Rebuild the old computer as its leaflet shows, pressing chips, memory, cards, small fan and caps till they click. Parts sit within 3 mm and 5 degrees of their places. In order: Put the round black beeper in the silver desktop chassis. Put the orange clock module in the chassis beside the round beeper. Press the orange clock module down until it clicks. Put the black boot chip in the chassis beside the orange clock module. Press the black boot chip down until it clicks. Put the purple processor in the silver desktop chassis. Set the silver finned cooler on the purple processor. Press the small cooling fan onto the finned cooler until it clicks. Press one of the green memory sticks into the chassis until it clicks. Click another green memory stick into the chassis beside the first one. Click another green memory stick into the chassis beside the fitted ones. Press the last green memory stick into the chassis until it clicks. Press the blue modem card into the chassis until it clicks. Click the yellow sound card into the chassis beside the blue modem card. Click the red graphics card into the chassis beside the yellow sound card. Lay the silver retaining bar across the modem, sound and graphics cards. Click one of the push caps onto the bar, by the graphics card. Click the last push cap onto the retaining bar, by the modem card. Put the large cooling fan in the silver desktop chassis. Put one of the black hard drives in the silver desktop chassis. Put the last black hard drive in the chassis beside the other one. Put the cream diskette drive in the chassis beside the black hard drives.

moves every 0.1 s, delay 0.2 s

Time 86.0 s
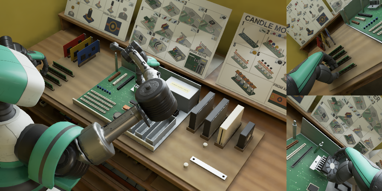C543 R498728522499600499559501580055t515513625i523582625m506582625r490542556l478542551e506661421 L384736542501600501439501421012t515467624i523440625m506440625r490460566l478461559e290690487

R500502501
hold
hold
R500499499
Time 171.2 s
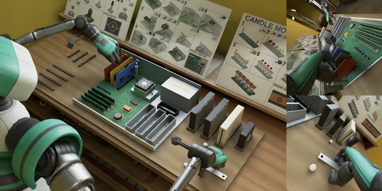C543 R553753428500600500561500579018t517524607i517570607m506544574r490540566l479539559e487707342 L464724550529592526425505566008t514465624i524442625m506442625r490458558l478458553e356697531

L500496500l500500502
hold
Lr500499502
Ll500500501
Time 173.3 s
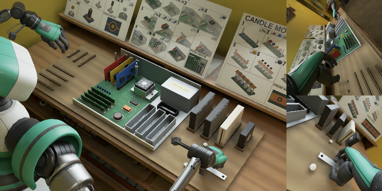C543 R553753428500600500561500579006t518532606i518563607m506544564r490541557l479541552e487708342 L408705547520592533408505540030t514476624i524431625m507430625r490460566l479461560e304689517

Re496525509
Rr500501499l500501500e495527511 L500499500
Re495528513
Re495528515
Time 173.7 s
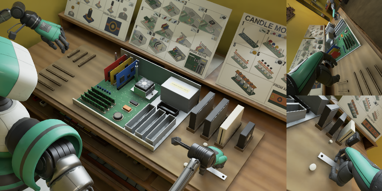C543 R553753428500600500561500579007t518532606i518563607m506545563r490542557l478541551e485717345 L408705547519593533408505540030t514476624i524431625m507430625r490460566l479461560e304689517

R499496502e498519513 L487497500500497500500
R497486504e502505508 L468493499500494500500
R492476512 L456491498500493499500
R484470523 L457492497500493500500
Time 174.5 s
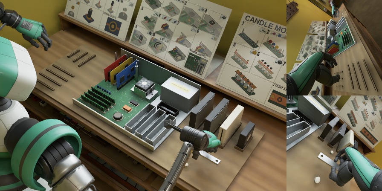C543 R546741439500600500561500579007t518532606i518563607m506545563r490542556l478542551e488723352 L389702546516592535405506529030t514476624i524431625m507430625r490460566l479461560e290686504

R471482547e522481524
R471483547e519499536 L500500500500500500500
R470484548 L500500500
R470485549500500500500
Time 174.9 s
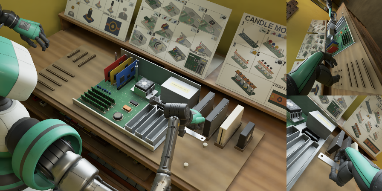C543 R536735455501600499561500579007t518532606i518563607m506545563r490542556l478542551e497713359 L388703546515593535404505528030t514476624i524431625m507430625r490460566l479461560e289686502

R469486549e509511556
R469486549e506506556
R469487549e503503555
R469488549500499499500
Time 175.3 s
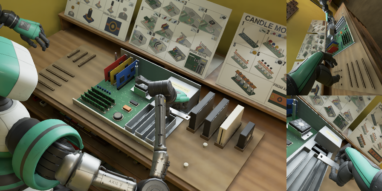C543 R522728477501600498561501579007t518532606i519563607m506545563r490542556l478542551e503718380 L388703546516592535404505528030t514476624i524431625m507430625r490460566l479461560e289686502

R470489549
R470489549
R469490549
R469490548
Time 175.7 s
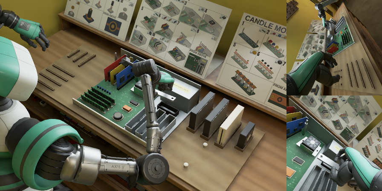C543 R511724494502600498561501579007t518532606i519563607m506545563r490542556l478542551e502718403 L388703546516592535404505528030t514476624i524431625m507430625r490460566l479461560e289686502

R469491548500500499500
R469492549
R469493549
R469493549501500499500
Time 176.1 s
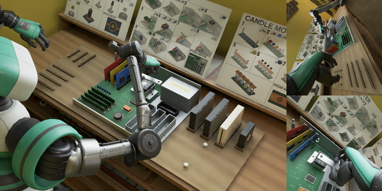C543 R497720516502600497561501579007t518532606i519563607m506545563r490542556l478542551e497715424 L388703546516592535404505528030t514476624i524431625m507430625r490460566l479461560e289686502

R469495549e476475538
R469497549e475470536
R473499545500500499500
R477502538
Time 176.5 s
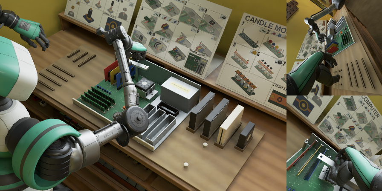C543 R484718536503600497561501579007t518532606i519563607m506545563r490542556l478542551e486708441 L388703546516592535404505528030t514476624i524431625m507430625r490460566l479461560e289686502

R483504528
R489506518e487493510
R495506509e496495504
R499504504e501496500
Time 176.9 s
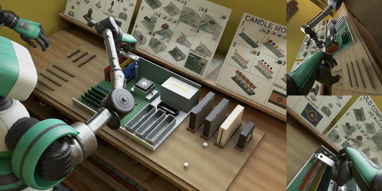C543 R475719550504600496561501579007t518532606i519563607m506545563r490542556l478542551e475699453 L387703546516592535404505528030t514476624i524431625m507430625r490460566l479461560e289686502

Re502498499
hold
hold
hold
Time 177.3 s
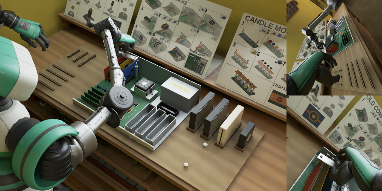C543 R474720552504600496561500579007t518532606i519563607m506545563r490542556l478542551e474697454 L388703546516592535404505529030t514476624i524431625m507430625r490460566l479461560e289686502

hold
R501500500
R502501500500500502500
R502502501501501503500
R502501501501501504500
R502501501
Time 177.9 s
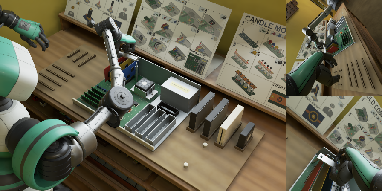C543 R475721552502600497561501579007t518532606i519563607m506545563r490542556l478542551e474697454 L388703546516592535404505529030t514476624i524431625m507430625r490460566l479461560e289686502

R502503501
R501505501
R501505502
R501505502500501500500
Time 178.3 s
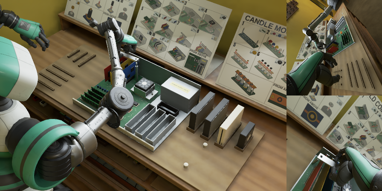C543 R476722552499600497561502579007t518532606i519563607m506545563r490542556l478542551e474698453 L388703546516592535404505529030t514476624i524431625m507430625r490460566l479461560e289686502

R501505501
R500504500
R500504499
R500504499501500501500
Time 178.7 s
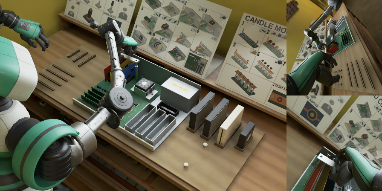C543 R476724553499600497562503578007t518532606i519563608m506545563r490542556l478542551e474698454 L388703546516592535404505529030t514476624i524431625m507430625r490460566l479461560e289686502

R500505499
R500505499502500502500
R500506500
R500506500501500502500
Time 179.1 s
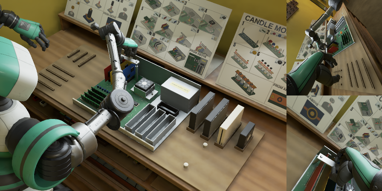C543 R476726553498600498562503578007t518532606i519563608m506545563r490542556l478542551e474700453 L388703546516592535404505529030t514476624i524431625m507430625r490460566l479461560e289686502

R500505500501500502500
R500504499
R500503499501500501500
R500499500500500500500
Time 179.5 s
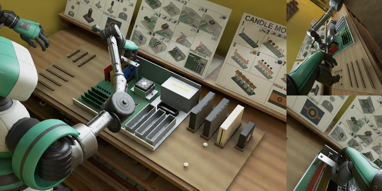C543 R476728553496600500562503578007t518532606i519563608m506545563r490542556l478542551e475702452 L388703546516592535404505529030t514476624i524431625m507430625r490460566l479461560e289686502

hold
hold
hold
hold
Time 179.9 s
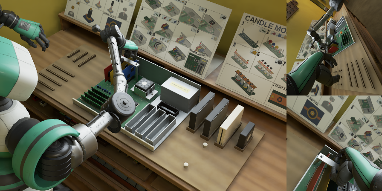C543 R476728553495600500562503579007t518532606i519563608m506545563r490542556l478542551e475702452 L388703546516592535404505529030t514476624i524431625m507430625r490460566l479461560e289686502

hold
Rt500506498i500493497
Rt500502499i500498499
R500500499t500499500i500501500
Rt501498500i501502500
Rt500497500i500503500
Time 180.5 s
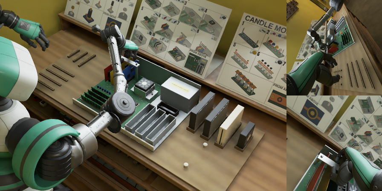C543 R476728553495600500562503579007t517532606i518563608m506545563r490542556l478542551e475702452 L388703546516592535404505529030t514476624i524431625m507430625r490460566l479461560e289686502

Rt500497500i500503500
Rt499497500m500499504r500498502l500499501
Rt499497500i499501500m500499506r500498506l501498505
Ri499501500m500500506l500499503
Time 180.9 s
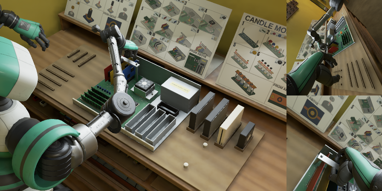C543 R476728553496600500562503579011t518529606i518566608m506545563r490542556l478542551e476703452 L388703546516592535404505529030t514476624i524431625m507430625r490460566l479461560e289686502

R500499500m500500506l501499505
Rm500500505r500500502l500499504
Rm500500504r500500502
R500497500r500500502l500499502
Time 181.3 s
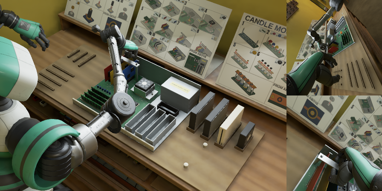C543 R476728553496600500562503578014t517527606i517567608m506544570r490540562l478540555e476702452 L388703546516592535404505529030t514476624i524431625m507430625r490460566l479461560e289686502

R500488500r500500502
R502481496500499500500m500500501r500500502l501500501
R508482482500498499500r500500502
R516489466500496499500
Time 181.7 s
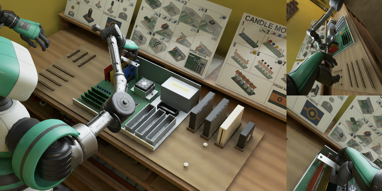C543 R476726553495600500562503579014t517527606i517567608m506544574r490540564l478539559e475702452 L388703546516592535404505529030t514476624i524431625m507430625r490460566l479461560e289686502

R522496454499494500500
R525500448499494500500
R526502446499493500500e535517453
R525503446499493500500e532514450
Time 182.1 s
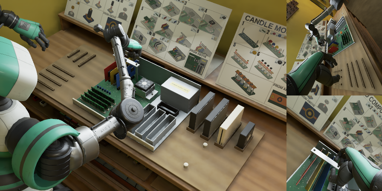C543 R480721544497600501559501581014t517527606i517568608m506544574r490540566l479539560e485705444 L387703546516592535404506529030t514476624i524431625m507430625r490460566l479461560e289686502

R525504446499493500500
R525505446499494500500
R526505446499493500500
R525505446499493500500t500499500
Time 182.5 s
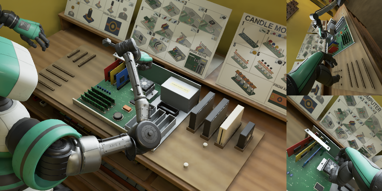C543 R490722523497600500551501586014t517527606i517568608m506544574r490540566l479539560e498711425 L388703546516592535404506529030t514476624i524431625m507430625r490460566l479461560e289686502

R525506446499493500500
R525507446499493500500
R525507446499493500500
R525507446500493500500e500487434
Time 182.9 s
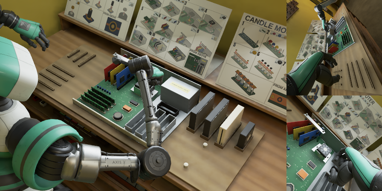C543 R502724499498600500542501591015t517526606i517568608m506544574r490540566l479539560e504714402 L388703546516592535404506529030t514476624i524431625m507430625r490460566l479461560e289686502

R525508446500494500500e496479433
R525509446499494500500e491470433
R525510447499493500500
R524509448500493500500
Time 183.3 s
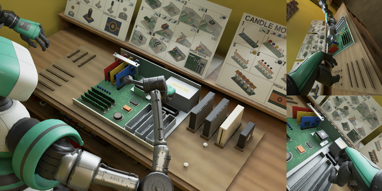C543 R511727481499600500535500594015t517526606i517568608m506544574r490540566l479539560e505710376 L388703546516592535404506529030t514476624i524431625m507430625r490460566l479461560e289686502

R523510448500493500500
R523510448500493500500e470424463
R525511448500494500500
R525512450500494500500
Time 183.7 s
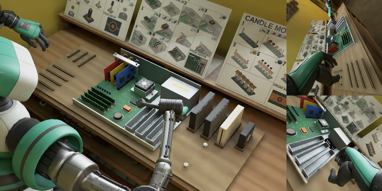C543 R522731457499600500524500597015t517526606i517568608m506544574r490540566l479539560e497687351 L388703546516592535404506529030t514476624i524431625m507430625r490460566l479461560e289686502

R521514456500495500500
R517512464500495500500
R512508475
R507505484500498500500
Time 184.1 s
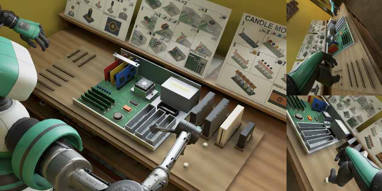C543 R532736437500600500517500599015t517526606i517568608m506544574r490540566l479539560e487671343 L387703546516592535404505529030t514476624i524431625m507430625r490460566l479461560e288686502

R503503492
R502502496499499500500
hold
R500500500
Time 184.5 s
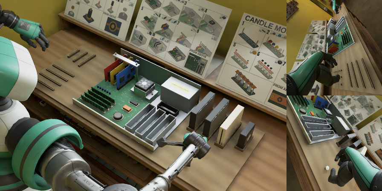C543 R535739430501600501514499599015t517526606i517568608m506544574r490540566l479539560e485670341 L388703546516592535404505529030t514476624i524431625m507430625r490460566l479461560e289686502

hold
hold
R499501500
R499508500
R499516500501500501500
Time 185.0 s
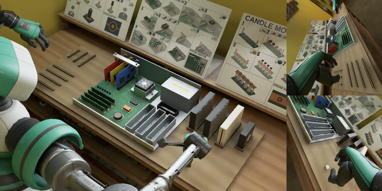C543 R536739429500600500513500599015t517526606i517568608m506544574r490540566l479539560e485670341 L388703546516592535404505529030t514476624i524431625m507430625r490460566l479461560e289686502

R499524500
R499526500
R499522500
R499515500
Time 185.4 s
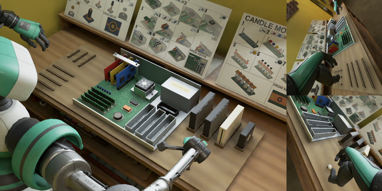C543 R535745429499600501513500599015t517526606i517568608m506544574r490540566l479539560e486672341 L388703546516592535404505529030t514476624i524431625m507430625r490460566l479461560e289686502

R500508500
hold
R500501500
hold
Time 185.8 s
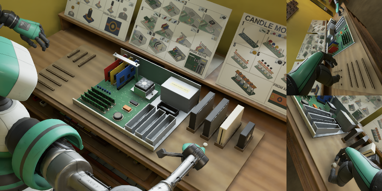C543 R535752429500600500513500599015t517526606i517568608m506544574r490540566l479539560e487674342 L388703546516592535404505529030t514476624i524431625m507430625r490460566l479461560e289686502

hold
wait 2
Rt500505500i500495500
Rt500511500i501490500
Rt500502499i500498499
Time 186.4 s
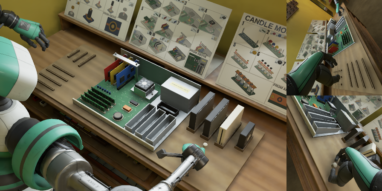C543 R535752429500600500513500599015t517526606i517567608m506544574r490540566l479539560e488674342 L388703546516592535404505529030t514476624i524431625m507430625r490460566l479461560e289686502

Rt500498500i500499500
Rt500496500i500498499
Rt501502499i501493498m500500498r500500498l500500498
Rt501507497i502491496m500500497r500500497l500500497
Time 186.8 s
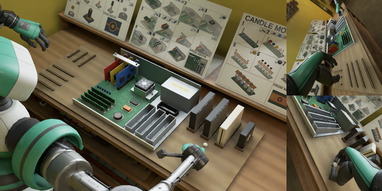C543 R535752429500600500513500599009t517529606i518563607m506544574r490540566l479539560e488674342 L388703546516592535404505529030t514476624i524431625m507430625r490460566l479461560e289686502

Rt500503501i500497501m500500501r500500501l500500501
Rt500501500i500500501m500500501r500500501l500500501
Rt500504498i500496498m500500499r500501499l500500499
Rt501508496i502493495m500500497r500500497l501500497
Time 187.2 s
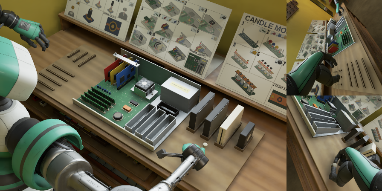C543 R535752429500600500513500599005t518531606i518558607m506544573r490540565l479539559e488674342 L388703546516592535404505529030t514476624i524431625m507430625r490460566l479461560e289686502

Rm500500497r500500497
R499495502t500508497i502490495m500500497r500500497l501501497
R497487505m500500497r500500497
R492481514m500500497r500500497l500500498
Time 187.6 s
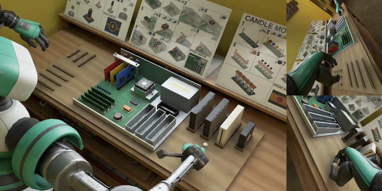C543 R535752429500600500513500599003t518533606i519559607m506544570r490540562l479539556e488674342 L388703546516592535404505529030t514476624i524431625m507430625r490460566l479461560e289686502

R486480527m500500497r500500497l500500498
R480481539
R477482546m500500497r500501498l500501498
R475484549
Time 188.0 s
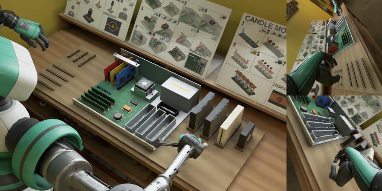C543 R531745437500600500513500599003t518533606i519559608m506544567r490540559l479540553e488673343 L387703546516592535404505528030t514476624i524431625m507430625r490460566l479461560e289686502

R474485550
R475486550500501500500m500501498r499501499l500501499
R475486550
R475487551
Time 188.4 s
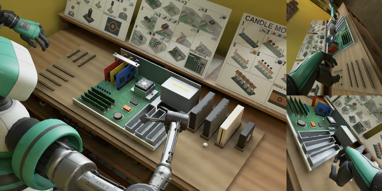C543 R520739456499600500513500599003t518533606i519559608m506544564r490541557l478541552e496684350 L388703546516592535404505528030t514476624i524431625m507430625r490460566l479461560e289686502

R474487551501500499500r500501499
R474488552
R473489551
R473489551
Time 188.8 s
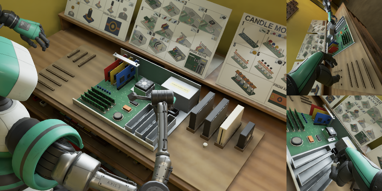C543 R510733477499600500513500599004t518533606i519559608m506545563r490542556l478542551e503708369 L388703546516592535404505529030t514476624i524431625m507430625r490460566l479461560e289686502

R473489551
R473490551
R473491551
R473490551
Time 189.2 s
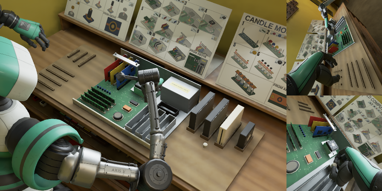C543 R501730495499600500513500599004t518533606i519559608m506545563r490542556l478542551e504715394 L388703546516592535404505528030t514476624i524431625m507430625r490460566l479461560e289686502

R474490551
R474491551
R474492551
R473492551
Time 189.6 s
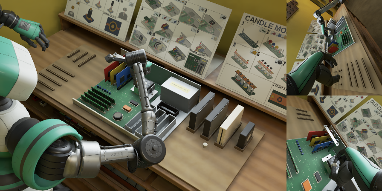C543 R488725518500600500513500599004t518533606i519559608m506545563r490542556l478542551e500714417 L388703546516592535404505528030t514476624i524431625m507430625r490460566l479461560e289686502

R473492551
R474492551
R474493551e469477540
R476494547
